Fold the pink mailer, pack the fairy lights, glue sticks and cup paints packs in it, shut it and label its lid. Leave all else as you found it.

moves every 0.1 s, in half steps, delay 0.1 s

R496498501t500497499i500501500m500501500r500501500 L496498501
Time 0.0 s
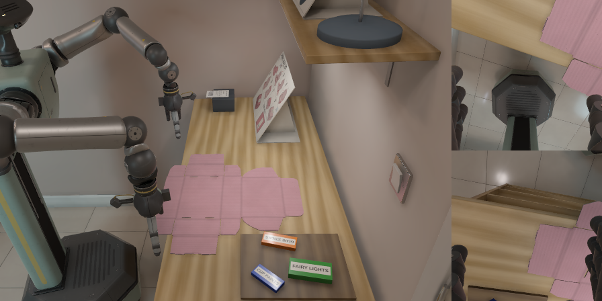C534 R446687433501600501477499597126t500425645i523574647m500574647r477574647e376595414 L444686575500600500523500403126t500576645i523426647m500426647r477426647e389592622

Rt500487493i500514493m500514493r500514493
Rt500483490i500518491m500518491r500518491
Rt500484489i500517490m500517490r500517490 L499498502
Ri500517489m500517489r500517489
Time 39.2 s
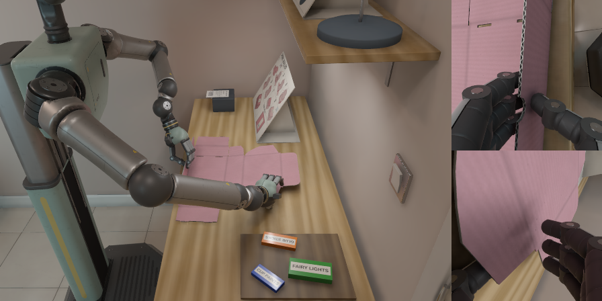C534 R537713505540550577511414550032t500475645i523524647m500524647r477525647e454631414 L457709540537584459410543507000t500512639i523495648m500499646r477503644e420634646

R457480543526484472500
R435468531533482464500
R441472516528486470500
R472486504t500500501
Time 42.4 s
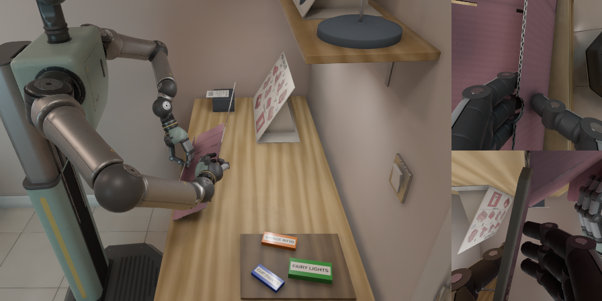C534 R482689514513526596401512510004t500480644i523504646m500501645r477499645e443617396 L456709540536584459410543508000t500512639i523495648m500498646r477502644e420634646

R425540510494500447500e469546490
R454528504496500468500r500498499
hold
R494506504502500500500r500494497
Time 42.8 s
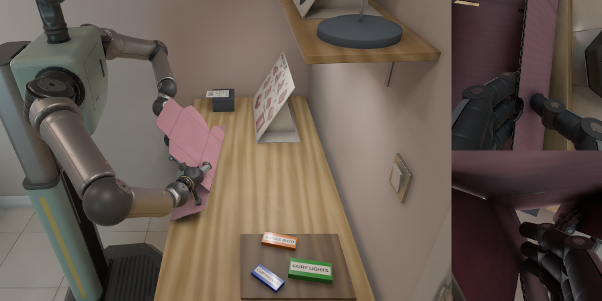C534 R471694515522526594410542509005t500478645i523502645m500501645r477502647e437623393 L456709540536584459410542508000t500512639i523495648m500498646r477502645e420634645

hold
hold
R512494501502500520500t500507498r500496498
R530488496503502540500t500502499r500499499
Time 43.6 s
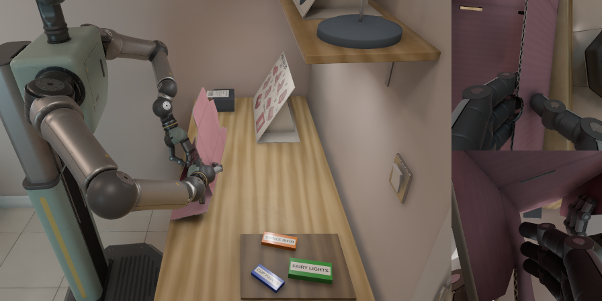C534 R480693514513534593401507511006t500477645i523502645m500501645r477502646e440620394 L457709540536584459410542508000t500512639i523495648m500498646r477502645e420634645

R561534489484506547500t500497500i500504500m500504500r500504500e543492537
R549542486483506535500t500494500i500510501m500510501r500509500e539496537
R538548481482504523500t500490499i500517501m500517501r500515500e532498532
R524550472481502513500t500486499i500519501m500519501r500520500
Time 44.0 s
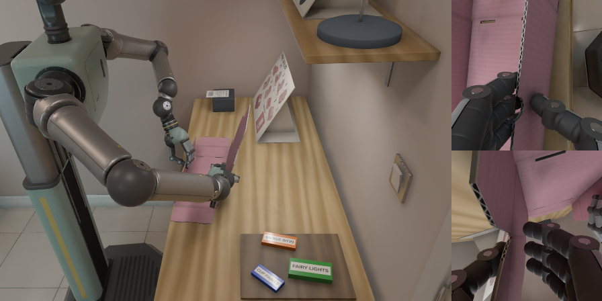C534 R492701511503546589404477515017t500472645i523508645m500507645r477507646e448618401 L457709540536584459410542508000t500512639i523495649m500498646r477502645e420634645

R519542459474496496500t500486499i500519501m500520501r500519500
R518532449469488480500t500491500i500514501m500515501r500516500
R520522443468482472500t500497500
R518516443470480470500t500501500r500505500
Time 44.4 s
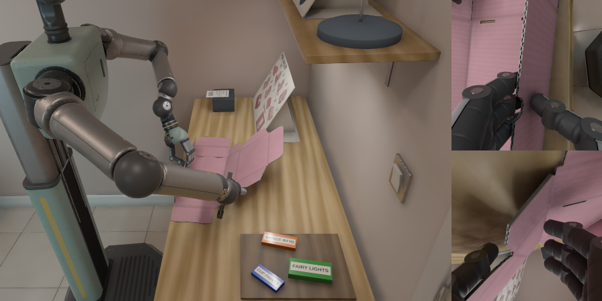C534 R497711501502563578402487514051t500459645i523528646m500528647r477528646e451615404 L457709540536584459410542508000t500512639i523495649m500498646r477502645e420634645

R511508465481488481500t500502500
Rt500503500
R500502498498500498500t500503500
Rt500504500
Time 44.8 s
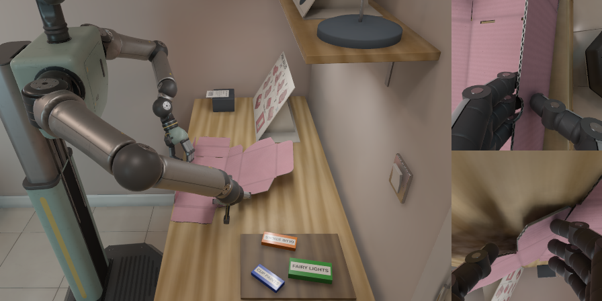C534 R499712495505571571400499507052t500461645i523533647m500530647r477531646e452610404 L457709540536584459410543508000t500512639i523495648m500498646r477502645e420634645

Ri500497499
R500502500502502502500t500501500m500498500r500498500
R504502494513520509500t500504500i500494500m500495500r500495500 L498514502
R509500491527542518500t500507500i500495500 L494514502
R509500487534550523500t500510500m500495500r500495500 L492514501
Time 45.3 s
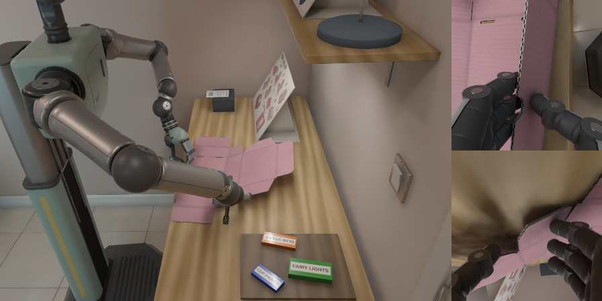C534 R499712495507568573401496514047t500464645i523532646m500529647r477530646e450612402 L457709540536584459410543508000t500512639i523495648m500498646r477502645e420634645

R511498487536550523500t500505500i500495500 L490514503
R511498487536552525500t500505500i500495500
R511498489534550525500i500498500m500498500 Lt500484493i500520489m500515492r500512493
R511498491534550525500t500511498i500495499m500494499r500494499 L496514502
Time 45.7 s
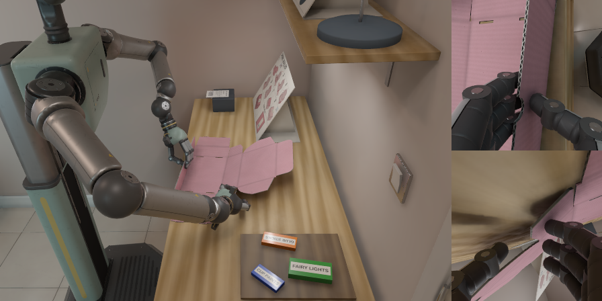C534 R503712492526551582416471545036t500471645i523527647m500524647r477525646e440622395 L456709540537584459410543508000t500511639i523495648m500498646r477501645e419634646

R513496491534550525500t500519494i500491497m500490497r500490497
R519494491536548529500t500519493i500490497m500491497r500490497
R527490494538540533500t500496502i500501501m500504501r500503501
R540488499541528541500t500489504i500505502
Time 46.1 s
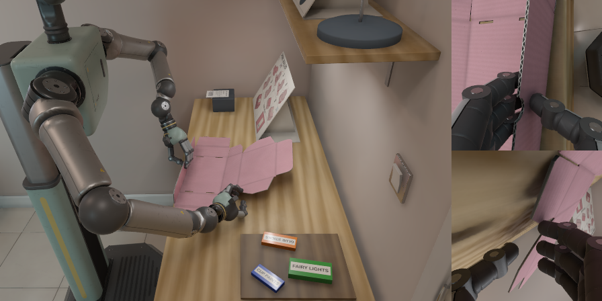C534 R506711489547537580445442560013t500485641i523519645m500516645r477517644e433630392 L456709540537584459410543508000t500511639i523496648m500498646r477501645e419634646

R550484506543516543500e518518521
R544486527535506535500
R532488549526500524500
R520492560517498513500r500501500
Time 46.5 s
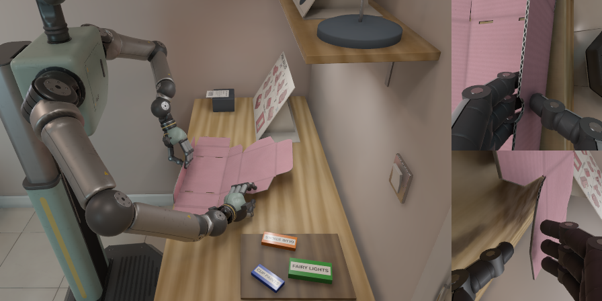C534 R516708491549527583474414544029t500476645i523523646m500523647r477523646e435635397 L456709540537584459410543508000t500511639i523496648m500498646r477501645e419635646

R511494563512496505500
R507496567510496503500
R507494561508498503500
R505496537504498502500
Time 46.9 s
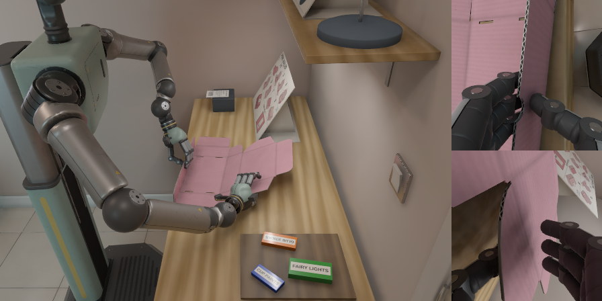C534 R519706507544521587479408532031t500475645i523524646m500523647r477524646e441642406 L456709540537584459410543508000t500511639i523496648m500498646r477501645e419635646

R501498512
hold
R498498500
hold
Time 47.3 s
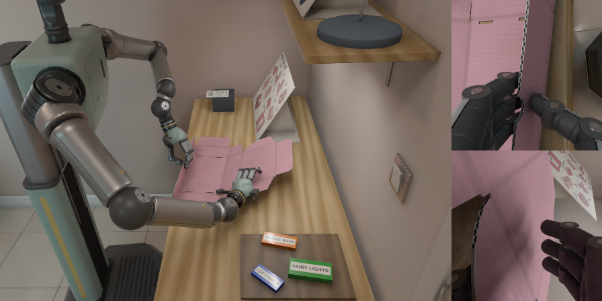C534 R520706510544520588480407531031t500475645i523524646m500523647r477524646e442642407 L456709540537584459410543508000t500511639i523496648m500498646r477501645e419635646

hold
R498498498502500498500t500504500i500497500m500496500r500497500
R496498498502498496500t500505500i500495500m500495500r500495500
R496500498500496494500t500505500m500494500
R496500500500496494500t500505500i500495500m500494500r500495500
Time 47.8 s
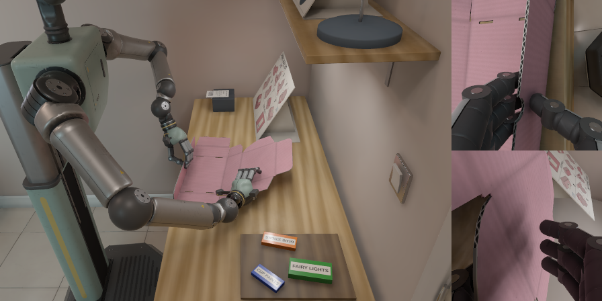C534 R520706509543519588478407530026t500477645i523522646m500521647r477522647e442642407 L456709540537584459410543508000t500511639i523496648m500498646r477501645e419635646

R496498500500496496500t500505500i500495500m500494500r500495500
R496498500500496496500t500505500i500495500m500494500r500495500
R496498498500498494500t500505500i500495500m500494500r500495500
R494498500500498494500t500505500i500495500m500494500r500495500
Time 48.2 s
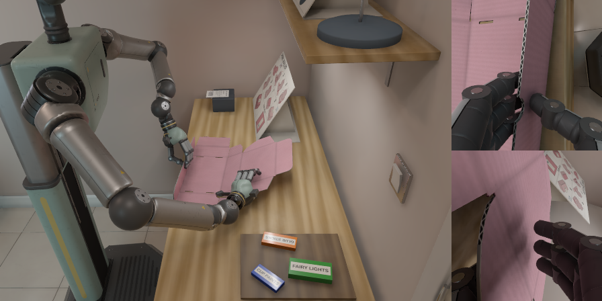C534 R519705509541517589474408529014t500482645i523516646m500514647r477516647e442643407 L456709540537584459410543508000t500511639i523496648m500498646r477501645e419635646

R496498498500496496500t500505500i500495500m500494500r500495500
R496498498500496494500t500505500i500495500m500494500r500495500
R490488499501490486500t500505500i500495500m500494500r500495500
R480478500500484476500t500503500i500495500m500498499r500495500
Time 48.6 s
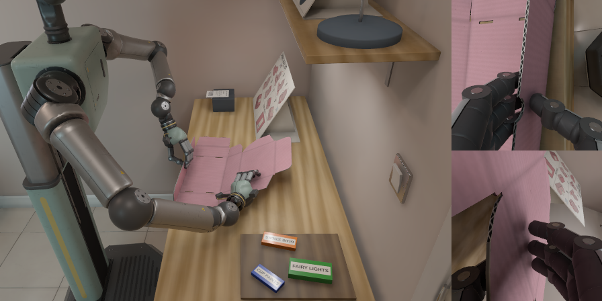C534 R518705509540515590469409528003t500487645i523510647m500508647r477511647e441643408 L456709540537584459410543508000t500511639i523496648m500498646r477501645e419635646

R472466502497476464500t500500499i500495500m500499499r500495500e512478495
R464458503493470455500t500505498i500499499m500496498r500499499
R456454503490468451500t500510495i500498498m500494498r500497498
R450456504486470451500t500516493i500496497m500491497r500496497
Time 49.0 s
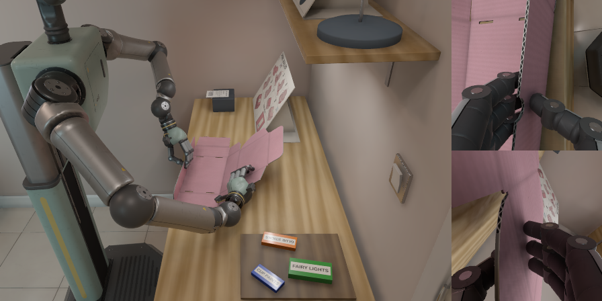C534 R512698509527509596443421523001t500487645i523505647m500506647r477507647e443639406 L456709540537584459410543508000t500511639i523496648m500498646r477501645e419635646

R441462506482474450500r500495498
R435466505480478448500
R429474507478480448500
R425482508478484448500e494444473
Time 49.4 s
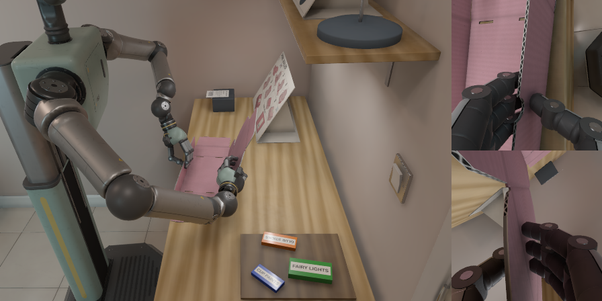C534 R500690511513514598414452518000t500489645i523504645m500505647r477507646e445627401 L456709540537584459410543508000t500511639i523496648m500498646r477501645e419635646

R421494508480490446500e488458475
R419504508480496444500e472484472
R419514508482498444500i500499500m500492496r500493497e466504473
R419524510484498445500e469516480
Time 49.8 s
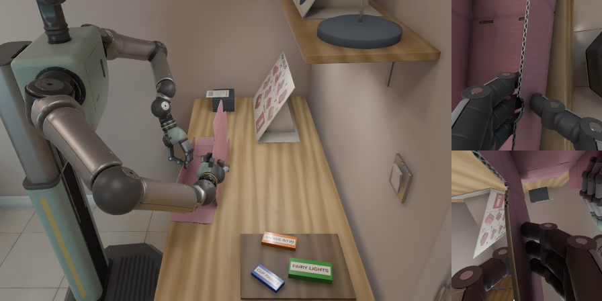C534 R484687512514523596401494516000t500489645i523503644m500505647r477508646e441618394 L456709540537584459410543508000t500511639i523496648m500498646r477501645e419635646

R423534508486500445500e469534488
R429538509488502447500e472542494
R458526505492502467500e484530499
R486508501497500490500
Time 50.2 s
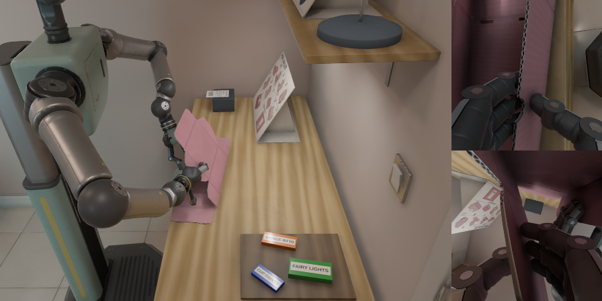C534 R468694514525525593408537514000t500489645i523502644m500505647r477509646e434624391 L455709540537584459410543508000t500511639i523496648m500498646r477501645e419635646

hold
R500500500
R502500500502502504500t500511495m500495498r500493498
R516492497502502520500t500504498m500498499r500498499
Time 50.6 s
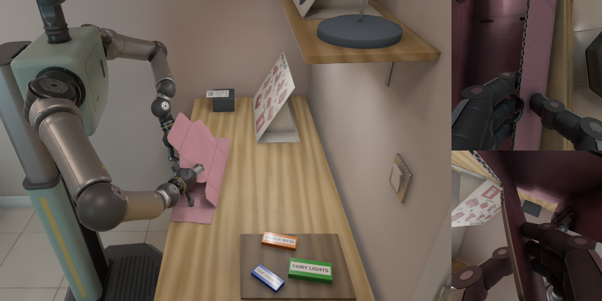C534 R466695514526526593410542513000t500489645i523502644m500505647r477510646e434625391 L455709540537584459410543508000t500511639i523496648m500498646r477501645e419635646

R533484492501502538500t500499500m500501500r500501500
R545488491499504546500i500501500
R553496490498504550500t500499500i500502500m500501500
R561508489494506552500m500501500r500500499 L498514502
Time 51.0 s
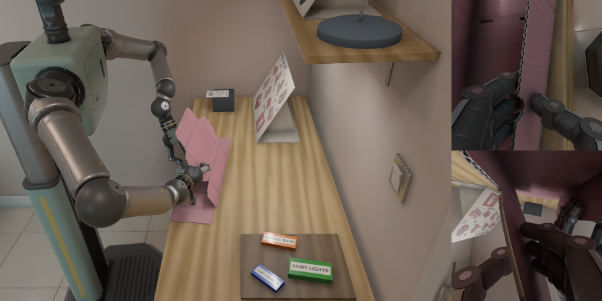C534 R473692513520531593403517515001t500487646i523503644m500506647r477512647e436621391 L455709540537584459410543508000t500511639i523496648m500498646r477501645e419635646

R565522487488506553500t500498499i500504500m500503499r500502499
R559534486486506547500t500494499i500509501m500508500r500507500e544486531
R549542486485506537500t500490499i500514502m500513500r500510500
R536548481484504525500t500486499i500516502m500515500r500511500
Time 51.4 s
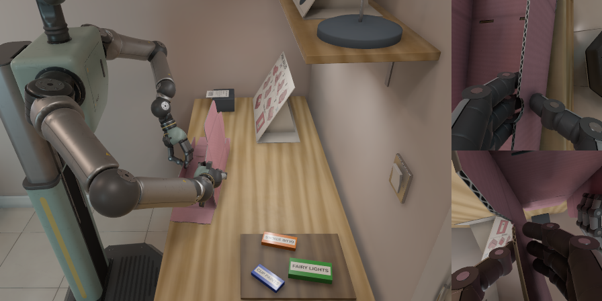C534 R485697511510542590403485518006t500485645i523506644m500509646r477514646e442618395 L455709540537584459410543508000t500511639i523496648m500498646r477501645e419635646

R522548472481502515500t500483498i500515501m500514500r500511500
R517542459474494498500t500485499i500514501m500513500r500512500
R516530449469486482500t500492500i500511500m500510500
R515522441468482472500t500498501r500505500
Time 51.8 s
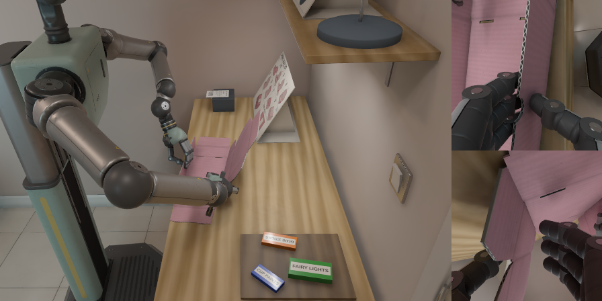C534 R491708504505556583405477521038t500469644i523524646m500525647r477527646e447617400 L455709540537584459410543508000t500511639i523496648m500498646r477501645e419635646

R512516443468482470500t500501501r500501500
R509508465479488480500
R503502488
hold
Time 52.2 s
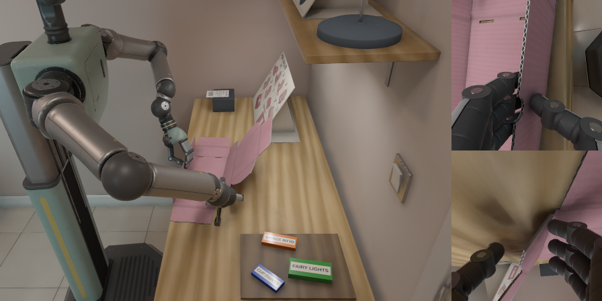C534 R494712493508570571401500512046t500467645i523531646m500531647r477531646e447611398 L455709540537584459410543508000t500511639i523496648m500498646r477501645e419635646

hold
R469496510 L492514503
R440494518500502500500 L488514503
R430492521 L488514503
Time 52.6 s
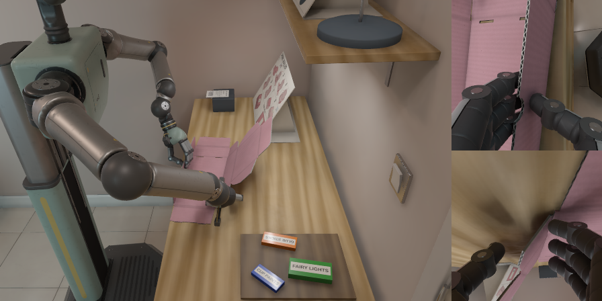C534 R491712494508571570401500512046t500467645i523531646m500531647r477531646e447611398 L455709540537584459410543508000t500511639i523496648m500498646r477501645e418635646

R436492525e481510485
R453492539t500501500
R472492550
R489490561
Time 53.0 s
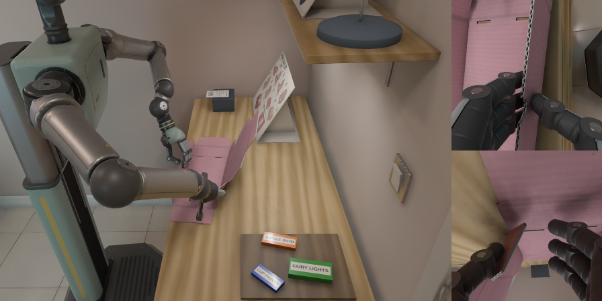C534 R478710501509571570401500513047t500466645i523531646m500531647r477531646e444613396 L454709541537584459410543508000t500511639i523497648m500498646r477500645e418635647

R498492556
R496496522t500501500
R492500477
R487504433t500501500
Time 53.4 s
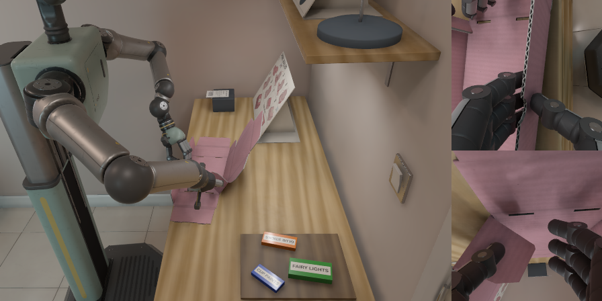C534 R477709508509571570401499513046t500467645i523531646m500531647r477531646e446614397 L454709541537584459410543508000t500511639i523496648m500498646r477500645e418635646

R483506406
R480508398e436480447
R471508408t500499500e431490453
R442504443e429504458
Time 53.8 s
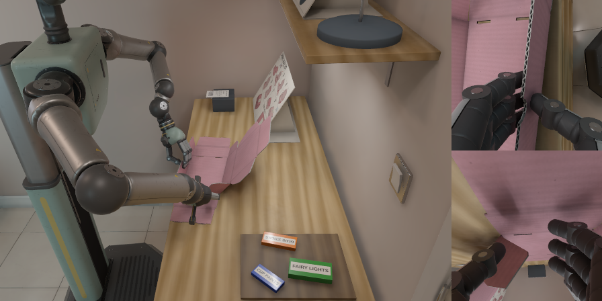C534 R474711491509571570401500513045t500468645i523531646m500531647r477531646e435612389 L454709541537584459410543508000t500511639i523497648m500498646r477500645e418635647

R409502481e440504469
R399500504
R405500515
R439500539500498500500e492520499
